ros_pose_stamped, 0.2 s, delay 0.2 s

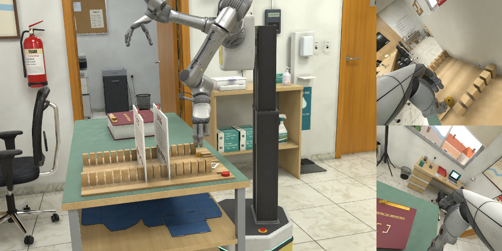R 557 76 1284, 0 0 -100, 100 0 0, 104, tips 9 -10 133, 25 112 135, 7 113 135, -11 113 131. L 245 732 921, 0 0 -100, 0 -100 0, 32, tips 15 -26 134, 26 -75 135, 7 -75 135, -11 -43 71. Base. Camera 212 2231 1333, 5 -97 -23, -100 -4 -3
right_pose: {position: {x: 0.5567, y: 0.0759, z: 1.2835}, orientation: {x: -0.707, y: -0.707, z: 0.001, w: 0.000}}
right_gripper: {position: 0.1037}
right_thumb: {thumb_x: 0.0088, thumb_y: -0.0100, thumb_z: 0.1331}
right_index: {index_x: 0.0249, index_y: 0.1122, index_z: 0.1349}
right_middle: {middle_x: 0.0065, middle_y: 0.1127, middle_z: 0.1353}
right_ring: {ring_x: -0.0114, ring_y: 0.1131, ring_z: 0.1313}
left_pose: {position: {x: 0.2450, y: 0.7319, z: 0.9207}, orientation: {x: 1.000, y: 0.000, z: 0.001, w: 0.002}}
left_gripper: {position: 0.0324}
left_thumb: {thumb_x: 0.0146, thumb_y: -0.0262, thumb_z: 0.1338}
left_index: {index_x: 0.0256, index_y: -0.0747, index_z: 0.1354}
left_middle: {middle_x: 0.0068, middle_y: -0.0750, middle_z: 0.1355}
left_ring: {ring_x: -0.0110, ring_y: -0.0435, ring_z: 0.0711}
base: {forward: 0.0000, left: 0.0000, turn_left: 0.000}

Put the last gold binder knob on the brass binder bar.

right_pose: {position: {x: 0.5575, y: 0.0766, z: 1.2832}, orientation: {x: -0.707, y: -0.707, z: 0.001, w: 0.000}}
left_pose: {position: {x: 0.2473, y: 0.7314, z: 0.8860}, orientation: {x: 1.000, y: 0.004, z: -0.002, w: -0.001}}
left_gripper: {position: 0.0320}
left_thumb: {thumb_x: 0.0144, thumb_y: -0.0263, thumb_z: 0.1338}
left_index: {index_x: 0.0256, index_y: -0.0744, index_z: 0.1349}
left_middle: {middle_x: 0.0068, middle_y: -0.0749, middle_z: 0.1350}
left_ring: {ring_x: -0.0110, ring_y: -0.0430, ring_z: 0.0703}
